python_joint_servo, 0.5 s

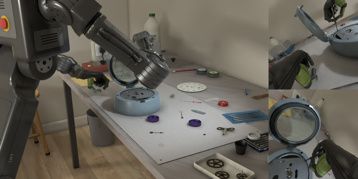R joints 31 39 -45 107 31 -63 26, 504 -151 118, 8 2 -100, 92 38 8, 0, tips 18 36 106, 19 54 108, 7 45 62, -10 43 55, -22 42 50. L joints 44 43 -92 103 -17 -37 98, 449 78 26, 22 -29 -93, -91 29 -31, 3, tips 17 -34 107, 18 -60 107, 6 -43 74, -10 -40 66, -21 -39 59. Torso joints 472. Base. Camera -620 -997 554, 73 60 -33, 62 -78 -4
right.servo_j([0.541, 0.676, -0.779, 1.864, 0.548, -1.094, 0.454])
right.gripper.move(0.000)
right.move_thumb(0.018, 0.036, 0.106)
right.move_index(0.019, 0.054, 0.108)
right.move_middle(0.007, 0.045, 0.062)
right.move_ring(-0.010, 0.043, 0.055)
right.move_little(-0.022, 0.042, 0.050)
left.servo_j([0.767, 0.753, -1.612, 1.795, -0.293, -0.641, 1.703])
left.gripper.move(0.003)
left.move_thumb(0.017, -0.034, 0.107)
left.move_index(0.018, -0.060, 0.107)
left.move_middle(0.006, -0.043, 0.074)
left.move_ring(-0.010, -0.040, 0.066)
left.move_little(-0.021, -0.039, 0.059)
torso.move(0.472)
base.move(0.000, 0.000, 0.000)

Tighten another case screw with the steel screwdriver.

right.servo_j([0.488, 0.306, -0.741, 1.806, -0.149, -1.723, 1.170])
right.move_thumb(0.019, 0.048, 0.100)
right.move_index(0.021, 0.042, 0.101)
right.move_middle(0.007, 0.045, 0.063)
right.move_little(-0.022, 0.042, 0.051)
left.servo_j([0.768, 0.752, -1.612, 1.794, -0.292, -0.641, 1.702])
left.move_middle(0.006, -0.043, 0.073)
